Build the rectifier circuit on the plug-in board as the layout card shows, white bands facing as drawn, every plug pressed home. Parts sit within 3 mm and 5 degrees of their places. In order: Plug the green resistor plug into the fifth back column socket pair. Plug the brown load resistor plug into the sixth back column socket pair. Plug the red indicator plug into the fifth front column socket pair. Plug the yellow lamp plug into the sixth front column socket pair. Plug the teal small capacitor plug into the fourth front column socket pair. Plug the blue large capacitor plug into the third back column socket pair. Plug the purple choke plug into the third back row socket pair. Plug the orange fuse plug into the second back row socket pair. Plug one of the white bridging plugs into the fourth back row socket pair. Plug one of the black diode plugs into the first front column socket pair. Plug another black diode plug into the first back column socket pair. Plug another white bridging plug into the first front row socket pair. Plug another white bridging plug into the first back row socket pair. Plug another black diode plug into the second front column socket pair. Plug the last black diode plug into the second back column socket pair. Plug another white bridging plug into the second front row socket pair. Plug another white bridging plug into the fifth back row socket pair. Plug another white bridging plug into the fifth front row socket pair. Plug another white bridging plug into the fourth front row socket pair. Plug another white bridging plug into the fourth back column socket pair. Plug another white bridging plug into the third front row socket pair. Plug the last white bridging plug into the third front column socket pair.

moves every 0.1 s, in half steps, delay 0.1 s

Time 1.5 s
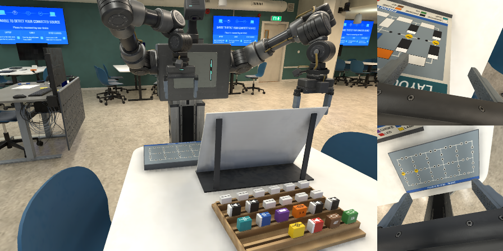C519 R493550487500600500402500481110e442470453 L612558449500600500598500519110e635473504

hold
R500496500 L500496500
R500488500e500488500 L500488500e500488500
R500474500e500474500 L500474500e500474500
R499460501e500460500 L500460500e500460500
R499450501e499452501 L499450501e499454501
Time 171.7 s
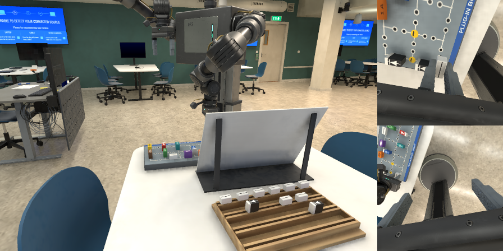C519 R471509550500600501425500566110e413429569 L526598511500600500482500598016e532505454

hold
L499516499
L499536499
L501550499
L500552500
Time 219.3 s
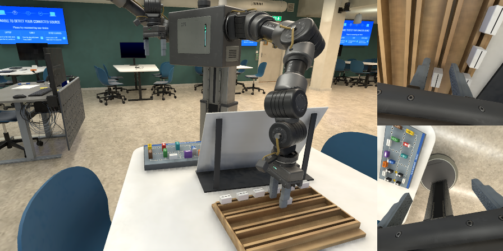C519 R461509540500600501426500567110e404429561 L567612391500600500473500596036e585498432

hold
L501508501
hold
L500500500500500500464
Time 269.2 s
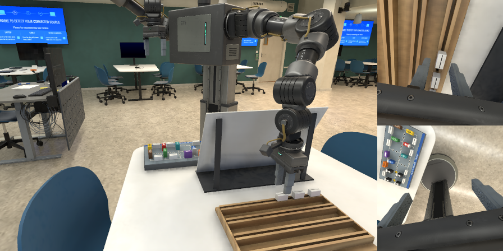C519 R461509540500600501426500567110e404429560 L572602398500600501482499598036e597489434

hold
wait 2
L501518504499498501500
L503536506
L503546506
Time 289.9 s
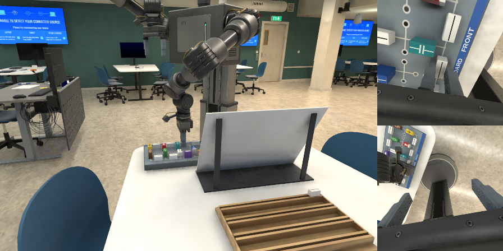C519 R461509541500600500426500567110e404429561 L495612505500600500482500598016e512512454

L500496500500500500520
hold
hold
hold
hold
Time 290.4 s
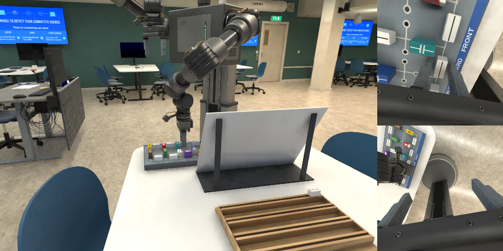C519 R461509541500600501426500567110e404429561 L495612505500600500482500598035e512511454

hold
L501484499
L501456499499500499500
L505426489
L509404473499500496500
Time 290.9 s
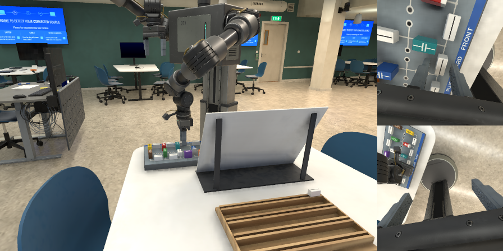C519 R461509540500600501426500567110e404429560 L495608505500600500482500598036e512509453

L516394454496500493500
L523392442494500492500
L529398433496500493500
L530404429496500493500e546398455
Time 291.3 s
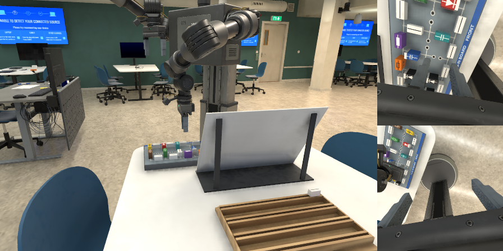C519 R461509541500600501426500567110e404429560 L498588497503600497482503598036e512492447

L531406425497500494500e557398458
L533410420497500494500e572398461
L537414416497500494500e580390466
L538420415e590398473
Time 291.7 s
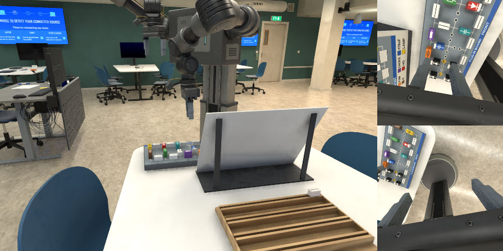C519 R461509541500600501426500567110e403429560 L504569482506600495482506598036e524472439

L540422410e607412476
L542428410
L545432410
L548438407
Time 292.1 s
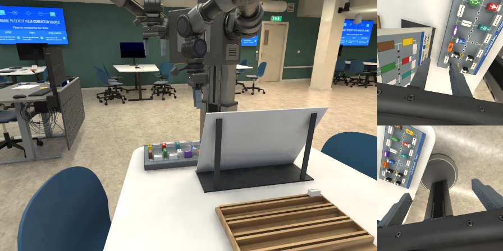C519 R461509541500600500426500567110e404429561 L513552463508600494482507598036e551452433

L551446404500502500500
L552452403500502503500
L556458402501500504500e615488508
L561464403501500504500
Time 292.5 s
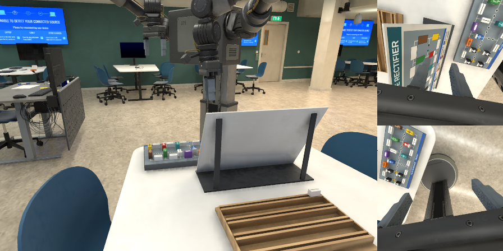C519 R461509541500600500426500567110e404429561 L522542446507600495483506598036e569449432

L568474404503500506500
L571484407503500506500
L575496408504500507500
L578506411504502507500e575524517
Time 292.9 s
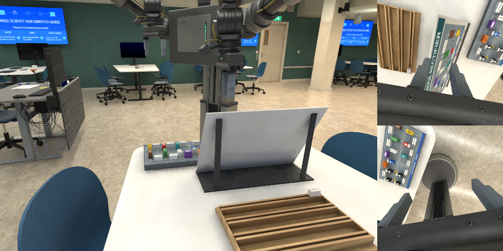C519 R461509541500600501426500567110e404429560 L535537427503600497483503598036e590450435

L582518418504502507500
L586530425504500507500
L589544436503500506500
L591556446501500504500
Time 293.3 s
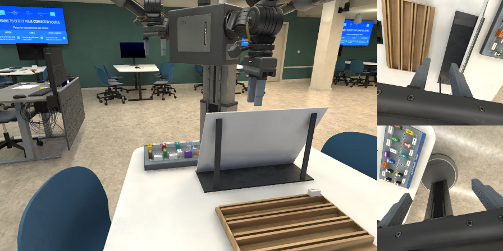C519 R461509541500600501426500567110e404429560 L551540410497600502483498599036e604456438

L591566458501500504500
L591574466
L587580476e538552515
L585586487e537552516
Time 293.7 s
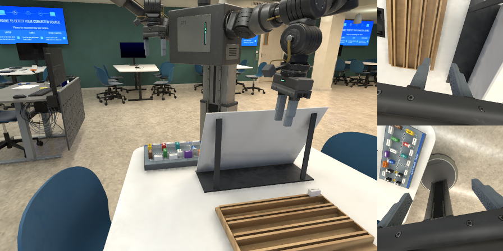C519 R461509540500600501426500567110e404429560 L569552401494600504483495599036e613464441

L583590497499498499500e534550516
L579594502497498497500e527544512
L572596509497498494500e517540514
L567598514497498494500
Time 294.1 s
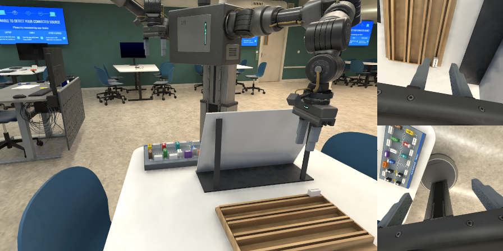C519 R461509540500600500426500567110e404429560 L586570399495600503483496598036e619474444

L560602516494498494500
L550600518494498494500
L536590515
L519574510497500497500
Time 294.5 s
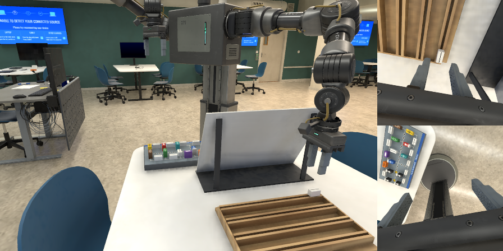C519 R461509541500600501426500567110e404429560 L598590402499600501481499598036e620481445

L507550504
L500524503
hold
hold
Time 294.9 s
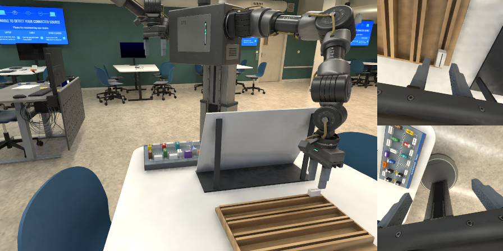C519 R461509540500600501426500567110e404429560 L601601403500600500482500598036e616486443

hold
L500518500
L500538500500498500500
L500548503
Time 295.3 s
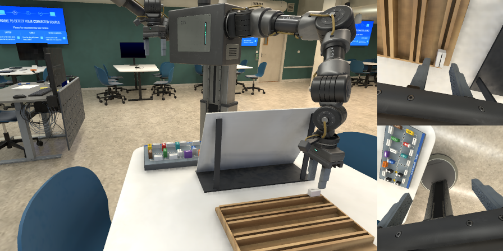C519 R461509541500600501426500567110e404429560 L601602404500600499481500598036e616486443

L499540501
L499524501500500500500
hold
hold
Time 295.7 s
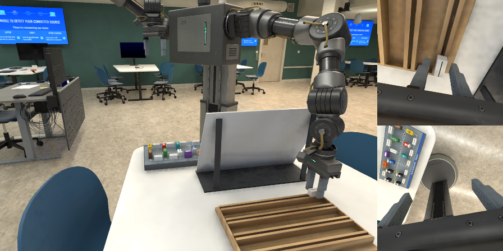C519 R461509540500600501426500567110e404429560 L601610404500600500481500598036e612491441

L500498500500500500464
hold
hold
hold
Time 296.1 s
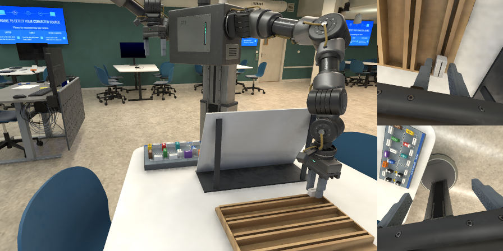C519 R461509541500600501426500567110e404429560 L601610404500600500481500598022e612491441

hold
hold
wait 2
L500472500
L496444499500498500500
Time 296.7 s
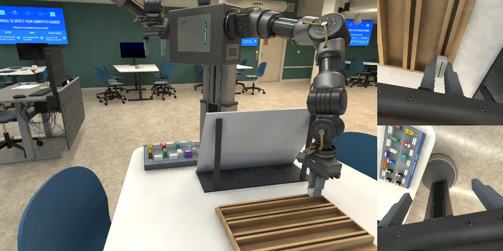C519 R461509541500600501426500567110e404429560 L601610404500600500481500598016e612491441

L477418492501490501500
L456408485501484501500
L435406478501478501500
L425414477503478503500
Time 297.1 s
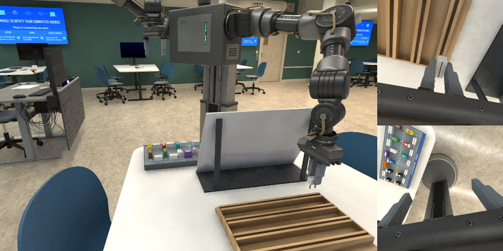C519 R461509541500600501426500567110e404429560 L597596402499600500475500597016e617484443

L415418476503476503500
L415422476501476501500
L413420480501476501500
L412420487501476501500
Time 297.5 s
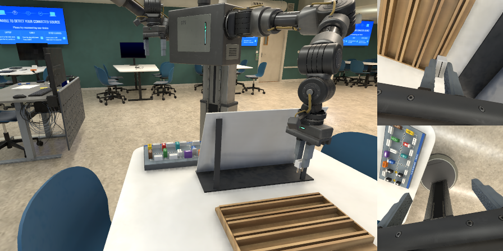C519 R461509540500600501426500567110e404429560 L581580397497600501460498592016e613479441

L414420491503474500500
L412420496503474500500
L414418503503474500500e453460480
L415418510501472499500e454444484
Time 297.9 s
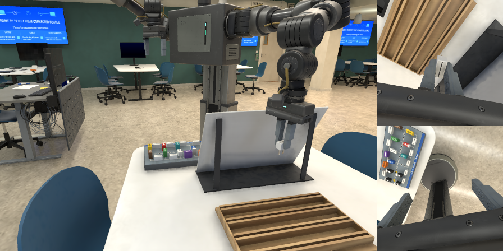C519 R461509541500600501426500567110e404429560 L564564395497600501445497583016e605474436

L420418517501472499500e449430487
L421418527501472499500e449438490
L423418539503470497500e453440494
L426426554503470497500e458442498
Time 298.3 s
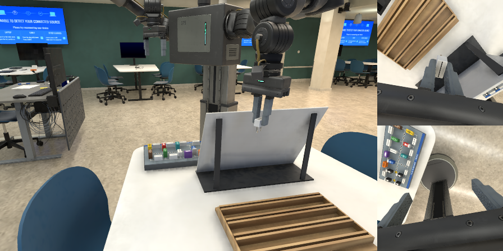C519 R461509540500600501426500567110e404429560 L546545399497600501428497569016e593459433

L432436565503470497500e463438503
L436446577503470497500e463438506
L441460590504470496500e466448506
L446476601504470496500e466466503
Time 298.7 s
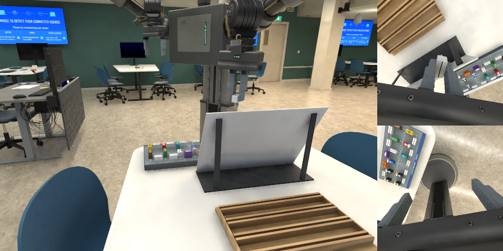C519 R461509540500600501426500567110e404429560 L534534411499600502416498555016e588450434

L452496607504472496500e470484499
L459512608503474497500e469496495
L464528607504476499500e463506492
L466538607503478500500e457512489
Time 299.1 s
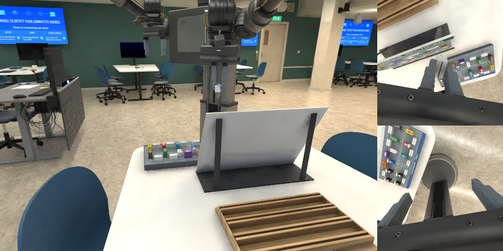C519 R461509541500600501426500567110e404429560 L524532431501600503407500537016e581445434

L469552604503480500500e447520488
L472558598503480500500
L475566595503482500500
L475570592500482500500
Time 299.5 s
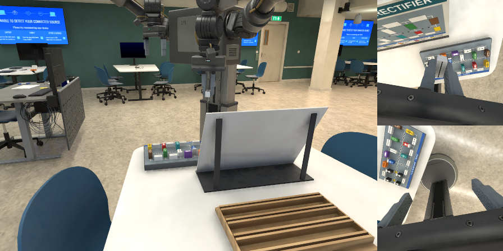C519 R461509541500600501426500567110e404429560 L517543454502600504402501522016e567450432

L476576588499484501500
L477578584499484501500
L479582580499484501500
L479584577499484501500
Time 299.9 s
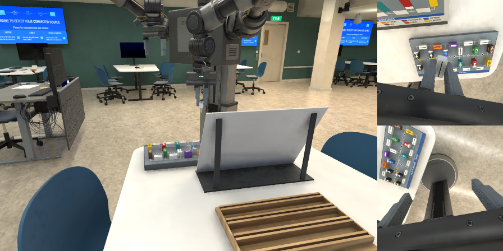C519 R461509541500600501426500567110e404429560 L513556469501600504401501512016e553458431

L479588574499484501500
L479590571499484501500
L478594568497484500500
L480594564497484500500
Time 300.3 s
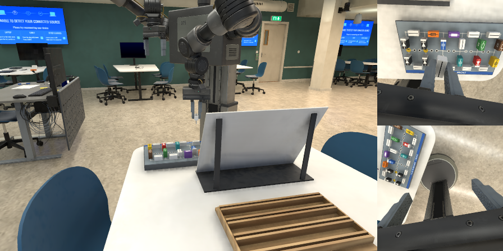C519 R461509541500600501426500567110e404429560 L509573484501600503400501501016e533475434

L481588554497484500500
L482580547497482503500
L488564533497482503500
L492546523499484501500
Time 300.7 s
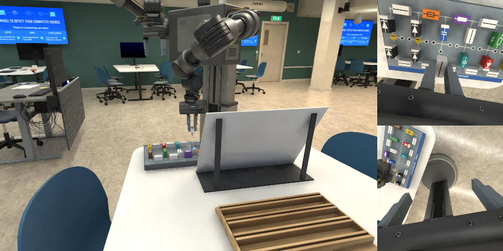C519 R461509541500600501426500567110e404429560 L505591495501600501401501489016e520494442

L496524510500490500500
hold
hold
hold
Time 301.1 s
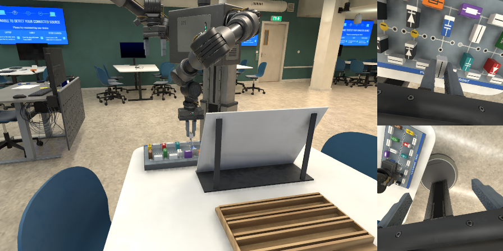C519 R461509541500600501426500567110e404429560 L504598498500600500402500481016e519501445

hold
L501516501
L503536503e502524510
L503552503
L501554501499500501500
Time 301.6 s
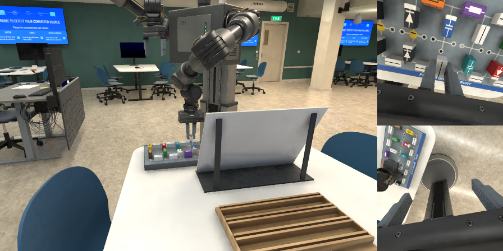C519 R461509541500600501426500567110e404429560 L504602499500600500402500481016e519503446

L500548500
L500538500
L500526500500500500500
L500520500
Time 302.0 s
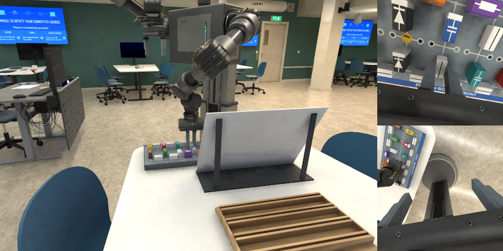C519 R461509541500600501426500567110e404429560 L504611499500600500402500481016e521510447

L500516500
L500518500
L500520500
L500518500
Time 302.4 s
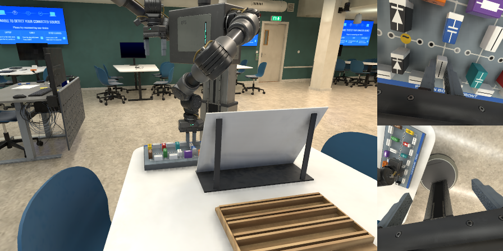C519 R461509541500600500426500567110e404429560 L504612499500600500402500481016e522511448

L500508500
L500498500
L500496500
hold
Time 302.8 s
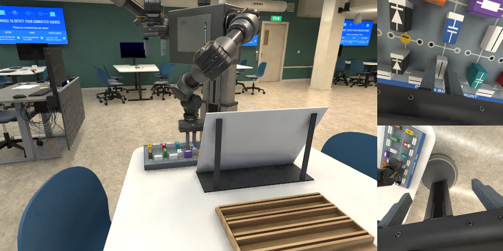C519 R461509540500600501426500567110e404429560 L504612499500600500402500481016e522511448

hold
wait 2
L500494500
hold
hold
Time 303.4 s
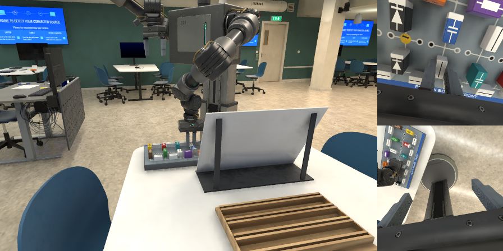C519 R461509540500600501426500567110e404429560 L504612499500600500402500481016e522511448

L500494500500500500520
hold
hold
hold
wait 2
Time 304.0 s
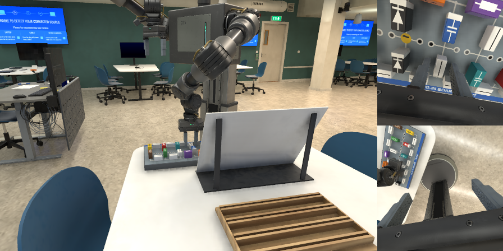C519 R461509541500600501426500567110e404429560 L504611499500600500402500481036e522510448

L499486499
L493460499
L473434491
L446424481e463424495
L426416473499500499540
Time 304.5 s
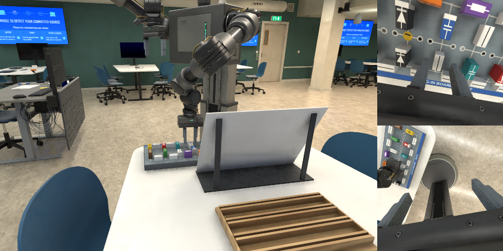C519 R461509540500600501426500567110e404429560 L502604498500600500402500481036e520505446

L422410472500500500540
L427412471500500500540
L429414470500500500540
L436426474500500500540
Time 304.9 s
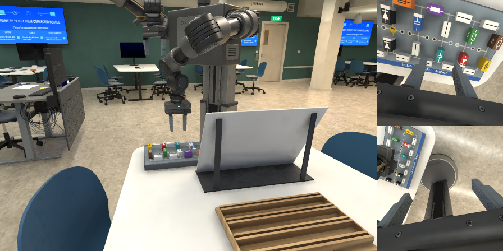C519 R461509541500600501426500567110e404429560 L488587492499600500402499481054e513488446

L447442480500500500540
L464464488500500500529
hold
hold
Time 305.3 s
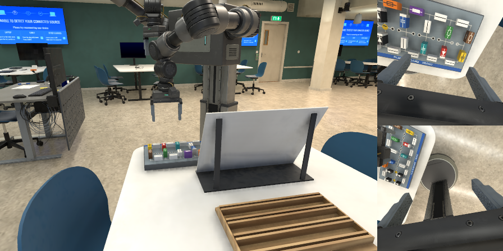C519 R461509541500600501426500567110e404429560 L476574488500600500402500481110e511477447

hold
L500500500
L500500500
hold
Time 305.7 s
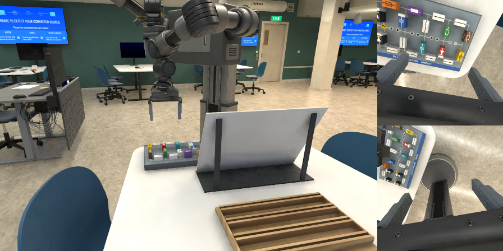C519 R461509540500600501426500567110e404429560 L477575488500600500402500481110e511477447

hold
hold
hold
hold
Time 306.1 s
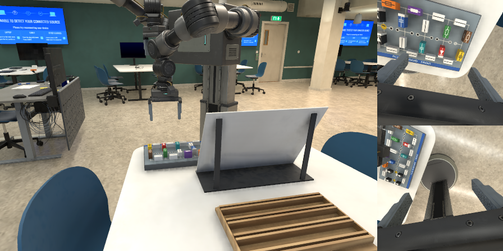C519 R461509541500600501426500567110e404429560 L476575488500600500402500481110e511477447

hold
hold
hold
hold
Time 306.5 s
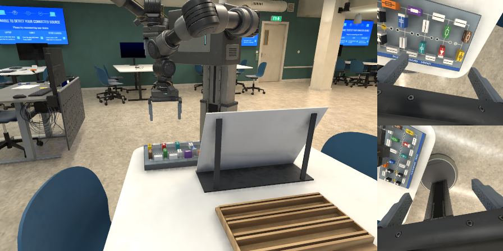C519 R461509541500600501426500567110e404429560 L476575488500600500402499481110e511477447

done
